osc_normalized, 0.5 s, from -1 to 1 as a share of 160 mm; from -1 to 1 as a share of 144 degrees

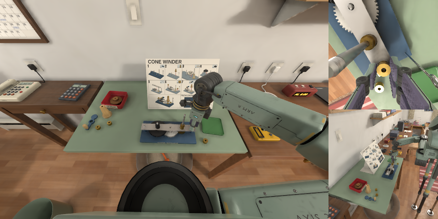R 535 -139 78, 0 0 -100, 88 -48 0, 22. Base. Head 1 49. Camera 234 1 544, 66 1 -75, 1 -100 0

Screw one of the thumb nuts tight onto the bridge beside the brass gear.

[-0.004, -0.003, -0.001, 0.000, 0.000, -0.438, 0.72, 0.000, 0.000, 0.000, 0.000, 0.000]
